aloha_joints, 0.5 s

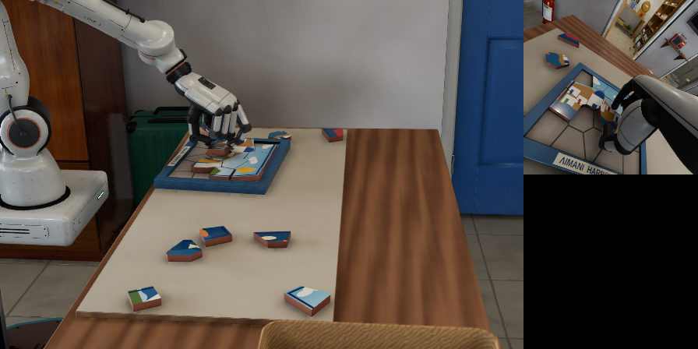R joints -22 -15 137 -47 35 50, 501 122 61, 0 0 -100, 99 -15 0, 22, tips 24 37 155, 24 98 157, 9 64 89, -15 61 80, -31 59 73. Torso joints 385. Base. Camera 847 -1635 697, -13 92 -37, 99 12 -3
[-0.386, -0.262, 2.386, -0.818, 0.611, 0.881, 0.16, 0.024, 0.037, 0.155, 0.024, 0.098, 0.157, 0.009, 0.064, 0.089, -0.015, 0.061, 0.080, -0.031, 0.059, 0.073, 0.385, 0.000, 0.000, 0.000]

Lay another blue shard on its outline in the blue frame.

[-0.377, -0.264, 2.415, -0.798, 0.562, 0.890, 0.05, 0.025, 0.051, 0.150, 0.026, 0.084, 0.151, 0.009, 0.064, 0.089, -0.015, 0.061, 0.079, -0.031, 0.059, 0.073, 0.385, 0.000, 0.000, 0.000]
